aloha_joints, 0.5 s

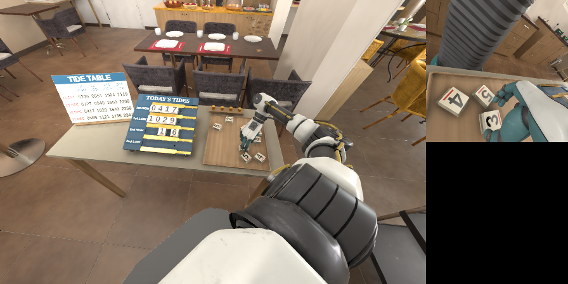R joints 1 66 78 102 -95 -107, 307 -513 57, 0 1 -100, -11 99 1, 50, tips 15 14 124, 24 79 125, 7 80 125, -10 40 66, -21 39 60. Torso joints 359. Base. Head -40 50. Camera 77 -54 673, 46 -41 -79, -64 -77 2
[0.019, 1.145, 1.369, 1.777, -1.664, -1.863, 0.52, 0.015, 0.014, 0.124, 0.024, 0.079, 0.125, 0.007, 0.080, 0.125, -0.010, 0.040, 0.066, -0.021, 0.039, 0.060, 0.359, 0.000, 0.000, 0.000, -0.697, 0.872]

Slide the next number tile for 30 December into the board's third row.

[0.061, 1.112, 1.351, 1.733, -1.699, -1.852, 0.52, 0.015, 0.013, 0.125, 0.024, 0.080, 0.125, 0.007, 0.080, 0.125, -0.010, 0.040, 0.066, -0.022, 0.040, 0.059, 0.359, -0.078, -0.009, -0.003, -0.695, 0.870]
